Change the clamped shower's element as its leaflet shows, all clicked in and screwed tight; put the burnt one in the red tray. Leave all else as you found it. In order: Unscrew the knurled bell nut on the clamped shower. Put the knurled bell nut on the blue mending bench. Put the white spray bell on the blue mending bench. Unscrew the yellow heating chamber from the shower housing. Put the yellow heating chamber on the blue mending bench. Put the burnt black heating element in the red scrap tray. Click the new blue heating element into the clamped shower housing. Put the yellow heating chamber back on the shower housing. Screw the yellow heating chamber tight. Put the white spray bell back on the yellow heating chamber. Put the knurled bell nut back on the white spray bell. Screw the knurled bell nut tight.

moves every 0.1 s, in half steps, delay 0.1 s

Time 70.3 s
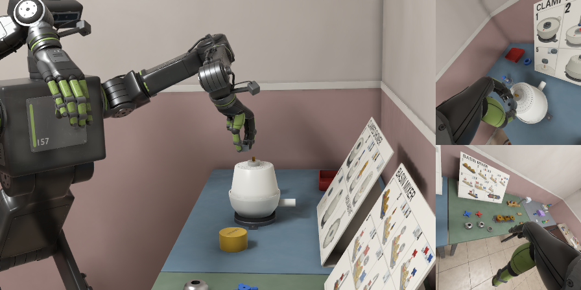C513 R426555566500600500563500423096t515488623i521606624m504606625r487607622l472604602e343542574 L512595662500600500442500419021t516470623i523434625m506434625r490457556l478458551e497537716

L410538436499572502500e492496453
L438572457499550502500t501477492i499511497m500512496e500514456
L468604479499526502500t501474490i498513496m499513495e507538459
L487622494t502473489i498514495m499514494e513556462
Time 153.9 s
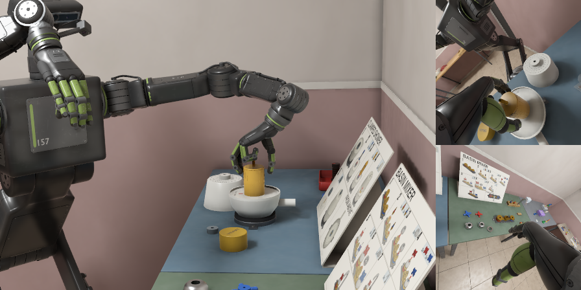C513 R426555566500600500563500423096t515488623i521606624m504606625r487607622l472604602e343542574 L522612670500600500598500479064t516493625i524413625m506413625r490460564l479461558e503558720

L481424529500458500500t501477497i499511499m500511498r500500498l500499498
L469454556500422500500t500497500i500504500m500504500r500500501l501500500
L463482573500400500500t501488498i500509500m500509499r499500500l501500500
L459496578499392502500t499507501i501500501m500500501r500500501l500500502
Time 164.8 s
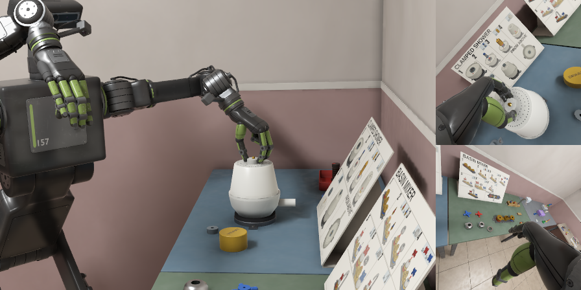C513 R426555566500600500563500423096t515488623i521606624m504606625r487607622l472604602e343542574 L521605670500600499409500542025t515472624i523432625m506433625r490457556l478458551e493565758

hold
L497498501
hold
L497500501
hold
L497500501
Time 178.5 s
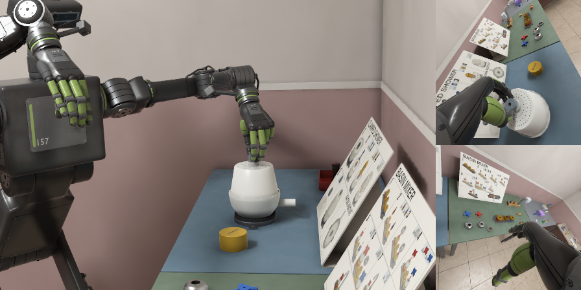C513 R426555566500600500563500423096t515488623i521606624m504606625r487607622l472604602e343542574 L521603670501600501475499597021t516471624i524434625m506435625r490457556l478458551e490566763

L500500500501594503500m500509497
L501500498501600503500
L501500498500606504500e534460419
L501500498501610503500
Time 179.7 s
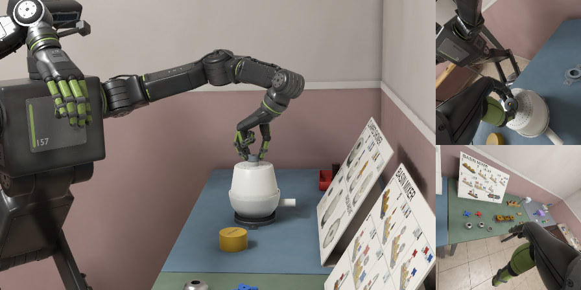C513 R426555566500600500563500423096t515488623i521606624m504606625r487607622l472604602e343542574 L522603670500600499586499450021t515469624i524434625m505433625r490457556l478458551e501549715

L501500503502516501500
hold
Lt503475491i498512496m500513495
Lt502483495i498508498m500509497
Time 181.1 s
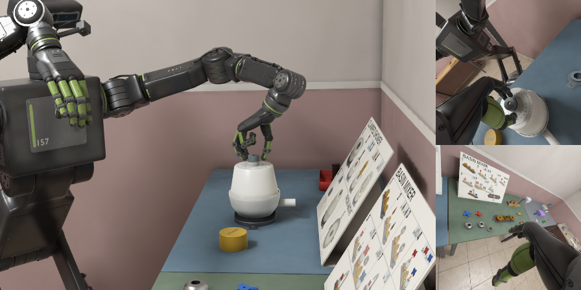C513 R426555566500600500563500423096t515488623i521606624m504606625r487607622l472604602e343542574 L522603670501600500597500474036t514478624i524429625m506426625r490459560l478459554e501548717

L497496503498380499500m500501500r500501505
L495496502498378499500r500500502
L494494499498378499500r500500501l500500501e471526614
L494494499498382499500
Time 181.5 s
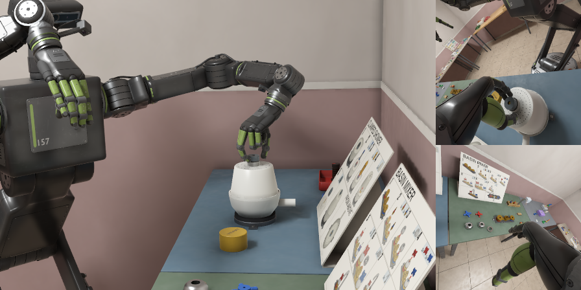C513 R426555566500600500563500423096t515488623i521606624m504606625r487607622l472604602e343542574 L522604671501600501581499559037t515479625i524427626m506427625r490460565l479461559e499555740

L494494499498392499500
L496496500496398498500
L496496498496404498500
L495496498498408499500
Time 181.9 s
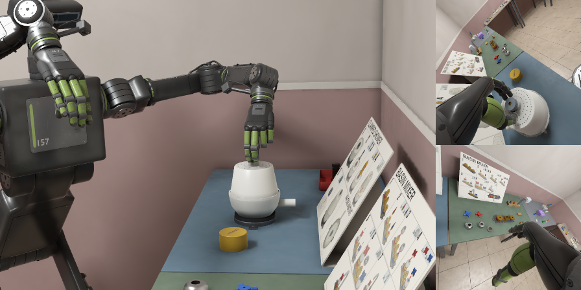C513 R426555566500600500563500423096t515488623i521606624m504606625r487607622l472604602e343542574 L522603671500600501512499599037t515479625i524427626m506427625r490460566l478461559e492563759

L494496499500408500500
L496496500500408500500
L496496500498406499500
L496496498499404497500
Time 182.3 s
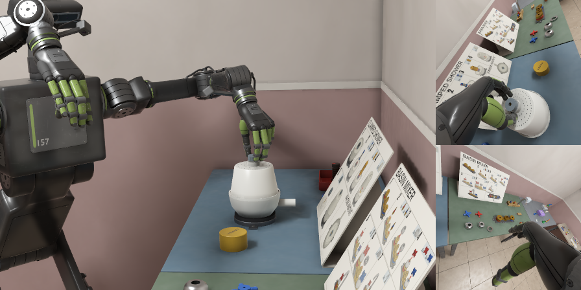C513 R426555566500600500563500423096t515488623i521606624m504606625r487607622l472604602e343542574 L521603671499600501446499584037t515479625i524427626m506427625r490460566l478461559e489567763

L498498499500400500500e525452448
L499498497500394500500
L498496499503386499500
L498498499502382501500e530436388
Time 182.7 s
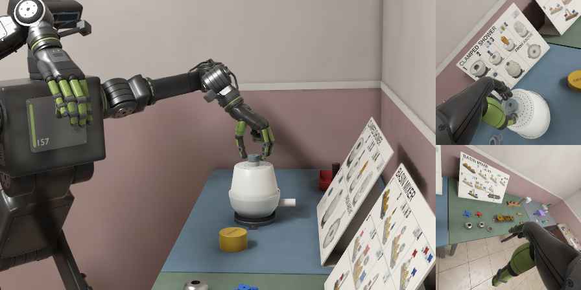C513 R426555566500600500563500423096t515488623i521606624m504606625r487607622l472604602e343542574 L521603670500600499403500525037t515479625i524427626m506427625r490460566l478461559e494558754

L499498497502378501500
L498498499503378499500t500497500i500502500m500501500e513456386
L498498499503378499500t501491498i500505499m500504499r500500499
L497498501502394501500t500494500i500506500m500505500r500500501e502482416
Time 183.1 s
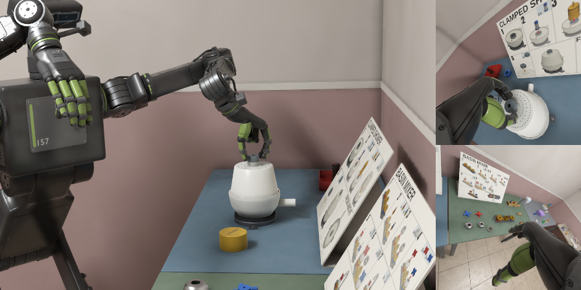C513 R426555566500600500563500423096t515488623i521606624m504606625r487607622l472604602e343542574 L522603670500600499419499441036t515478625i524427626m506427625r490460566l478461559e499547731

L497498501502438501500t500496500i500505500m500504500r500500501
L497496501502480501500t500503500i500504500m500504500
Lt501496499m500502499
Lt502479493i499509497m500509496r500500497l501500498
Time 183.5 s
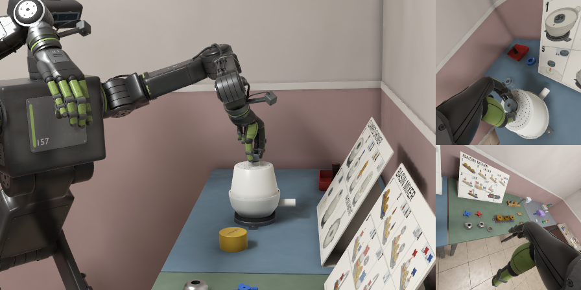C513 R426555566500600500563500423096t515488623i521606624m504606625r487607622l472604602e343542574 L522603670500600500457500410026t515474624i524434625m506432625r490460566l478461559e500545720

Lt503472491i498512496m499512495
L497496501500514500500t503470489i498514495m499514495r500500497l501500497
L497496503500560500500t503471488i498514495m499515494r500500497
L496496505500600500500t502472489i498515495r500500497l501500498e496506573
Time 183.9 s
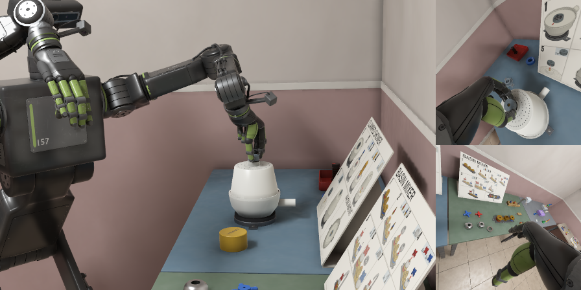C513 R426555566500600500563500423096t515488623i521606624m504606625r487607622l472604602e343542574 L522603669500600500454500411021t516470624i524435625m505433624r490460563l479461557e500545721

L498496505500616500500i498514496m500514495r500500497l500500498
L498498505500620500500t500473489r500500497l500500498
L498498505500622500500e479552616
L499498506500618500500t499476491i497511496m501510496r500499497l500499498
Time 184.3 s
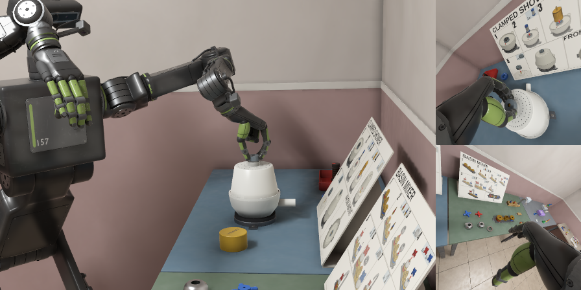C513 R426555566500600500563500423096t515488623i521606624m504606625r487607622l472604602e343542574 L521603670499600500404500472020t517470624i525436625m505434625r490460560l479461554e498549739

L499498506500610500500t498481493i498508497m501508497
L500498504498604499500t497484495i498507498m500507498
L502498505497598501500t497486496r499499499l500499499
L503498503497594501500
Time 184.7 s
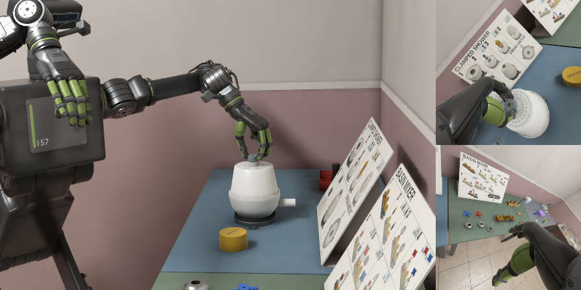C513 R426555566500600500563500423096t515488623i521606624m504606625r487607622l472604602e343542575 L521603670500600501415499553021t517471624i524435625m506433625r490459557l479460552e492562759

L503498503500592500500r500499499l500499499
L503498503500592500500t497485495r500498499l500499499
L505498502497592501500
L505498502497594501500
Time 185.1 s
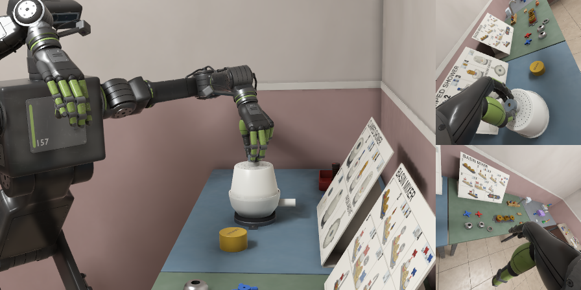C513 R426555566500600500563500423096t515488623i521606624m504606625r487607622l472604602e343542574 L521603670500600501469499595022t517471624i524435625m506434625r490458556l478458551e490566763

L506498501499594502500t497482494i499509497m500508497
L504498500500598500500t497480493i499510497m500509496
L505500498500606500500m500510496
L505500498499616502500t497479493i498511497
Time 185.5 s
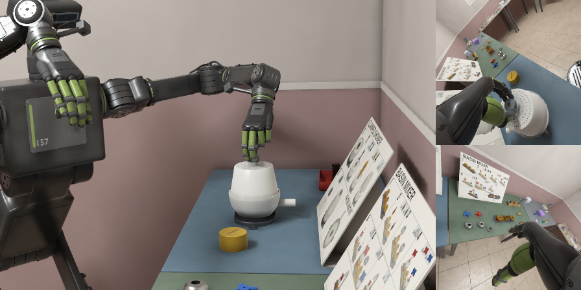C513 R426555566500600500563500423096t515488623i521606624m504606625r487607622l472604602e343542575 L521603671500600501538499592021t517471624i524435625m506433625r490457556l478458551e495561754

L503498497499620502500t497478493m500511496
L503500497499620502500t497478492
L502500496502620501500t497479493e513478386
L502500496502618501500t497482494
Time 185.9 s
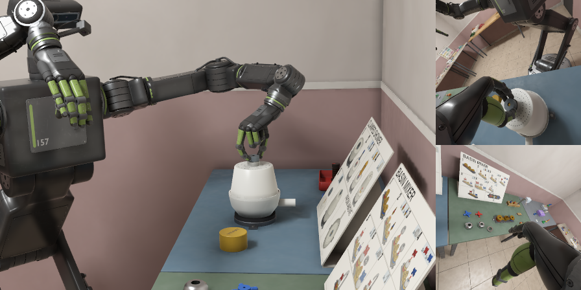C513 R426555566500600500563500423096t515488623i521606624m504606625r487607622l472604602e343542574 L522603671500600499595500530021t516469624i525435625m506432625r490457556l478458551e501557732

L500498496502606501500t498483494i498510497m500511496e492456414
L500498496500592500500t498484495e484438432
L499498497501574498500t498485495i498509497e484450451
L498498499501540498500t499485495
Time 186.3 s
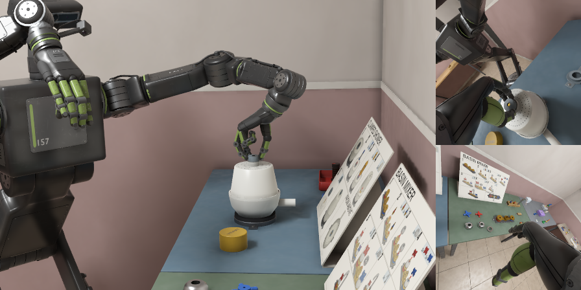C513 R426555566500600500563500423096t515488623i521606624m504606625r487607622l472604602e343542574 L522603670499600499588500453021t514470624i524435625m506432625r490457556l478458551e501548714

hold
L498498499500502500500t501482494
Lt501480493i498509497m500512496
Li498510497
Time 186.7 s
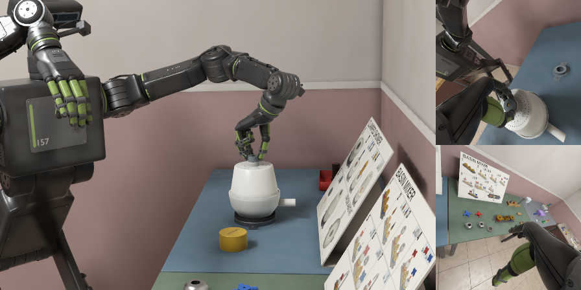C513 R426555566500600500563500423096t515488623i521606624m504606625r487607622l472604602e343542574 L522603670500600500578500438021t513470624i524436625m506432625r490457556l478458551e500545712

Lt501488496i499506498m500508497
Lt500498500i500501500m500501500
Lt500502500i500498500m500498500
Lt500504500i500496500m500496500
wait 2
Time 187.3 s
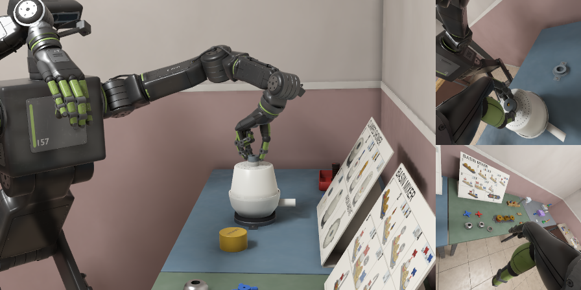C513 R426555566500600500563500423096t515488623i521606624m504606625r487607622l472604602e343542574 L522603670500600500578500438028t513473624i524432625m507429625r490457556l478458551e500545712

L496498500500482500500t500505500i500496500m500499500r500502502l500501502
L496498500501436498500t501504500r500501504l500501503
L497498501501396498500i499497500r500503505l501502506e510528552
L498496504498382499500t502502500r500501506l501501504
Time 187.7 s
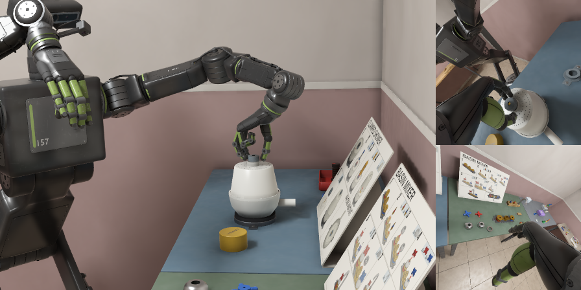C513 R426555566500600500563500423096t515488623i521606624m504606625r487607622l472604602e343542574 L522604670501600500594500465035t514478624i524428625m507427625r490459559l478459553e500547714

L498496505498378499500l500500503e504536600
L497496503498378499500t501501501r500499503l500500502
L495496502498378499500r500500502
L496496500498380499500r500500502l500500501
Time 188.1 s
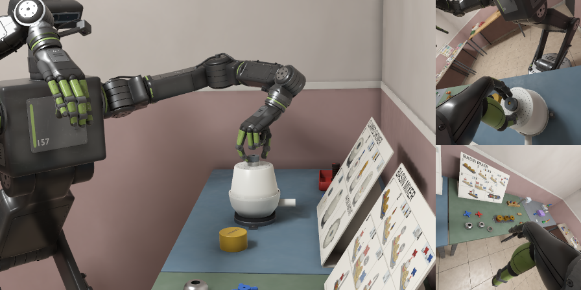C513 R426555566500600500563500423096t515488623i521606624m504606625r487607622l472604602e343542574 L522604670501600501586499552037t515479624i523427625m507427625r490459564l478460558e500554734

L494496499498382499500l500500501e465530605
L494496499498392499500r500500501
L494496499498400499500
L496496500498404499500l501501501
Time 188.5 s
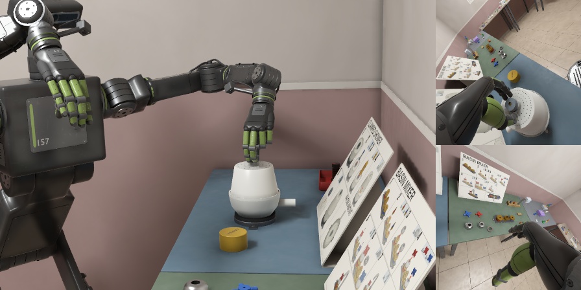C513 R426555566500600500563500423096t515488623i521606624m504606625r487607622l472604602e343542574 L522604670500600501519499598037t515479625i523427625m507427625r490460566l478460559e494560756

L496496500498408499500
L496496500498408499500
L496496500498408499500
L496496498498408499500
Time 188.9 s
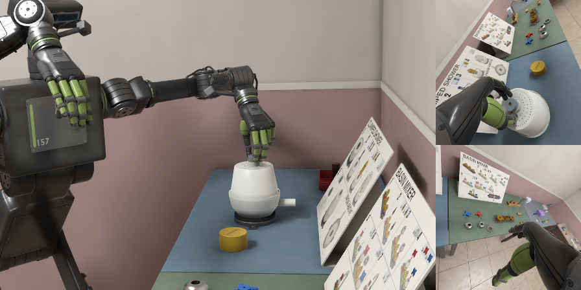C513 R426555566500600500563500423096t515488623i521606624m504606625r487607622l472604602e343542574 L521603671500600500452500588037t515479625i523427625m507427625r490460566l479461560e489567763

L498498499501404498500
L498498499503398499500
L496498498500392500500e532440427
L497498497500386500500
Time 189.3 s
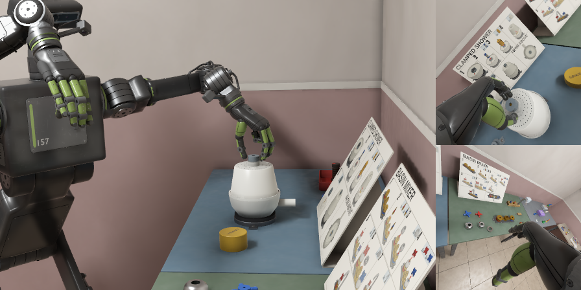C513 R426555566500600500563500423096t515488623i521606624m504606625r487607622l472604602e343542574 L521603670499600500406499533037t515479625i523427625m507427625r490460566l479461560e493562757

L501496498503382499500e529432386
L498498499503380499500
L498498499503378499500t500497499m500501500e513460387
L498498499502378501500t501487497i500505499m500505498r500500498l500500499
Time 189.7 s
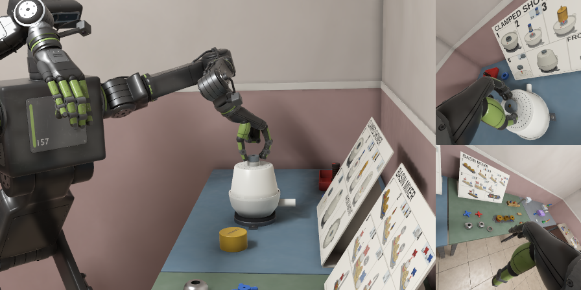C513 R426555566500600500563500423096t515488623i521606624m504606625r487607622l472604602e343542574 L522603670500600499414500449037t515479625i523427625m507427625r490460566l479461560e499549736

L497496501502398501500t500495500i500504500m500505500r500501500l500499500e501480419
L496496500502444501500r500500501l500500501
L497496501t500505501i500502501m500498501r500500501l500500501
Li500504500
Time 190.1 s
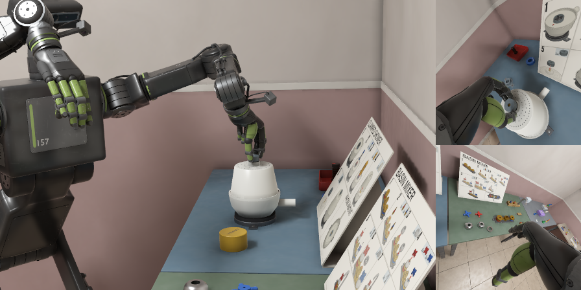C513 R426555566500600500563500423096t515488623i521606624m504606625r487607622l472604602e343542574 L522603669500600500457500410028t515474624i523431625m507431625r490460566l479461560e500545720

L497498501500500500500i500504500
Lt501482496i499506498m499509497r500500498l500500498
Lt504464487i498514495m499518493r500500497l501500497
Lt505459480i498519492m499520491r500500497
